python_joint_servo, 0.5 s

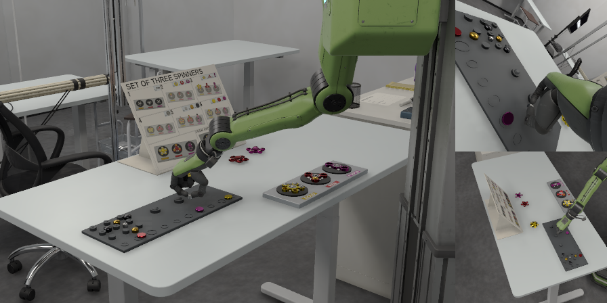R joints -6 26 75 -39 24, 412 -421 30, -8 -20 -98, 95 -32 -1, 2, tips 18 34 107, 19 57 108, 7 44 67, -10 41 59. Torso joints 907. Camera 283 1114 668, 2 -95 -32, -100 -2 0
arm.servo_j([-0.105, 0.452, 1.314, -0.686, 0.428])
arm.gripper.move(0.002)
arm.move_thumb(0.018, 0.034, 0.107)
arm.move_index(0.019, 0.057, 0.108)
arm.move_middle(0.007, 0.044, 0.067)
arm.move_ring(-0.010, 0.041, 0.059)
torso.move(0.907)

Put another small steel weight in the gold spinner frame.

arm.servo_j([-0.355, 0.591, 1.616, -1.080, 1.045])
arm.gripper.move(0.000)
arm.move_thumb(0.019, 0.044, 0.102)
arm.move_index(0.020, 0.048, 0.103)
arm.move_middle(0.007, 0.045, 0.064)
arm.move_ring(-0.010, 0.042, 0.057)
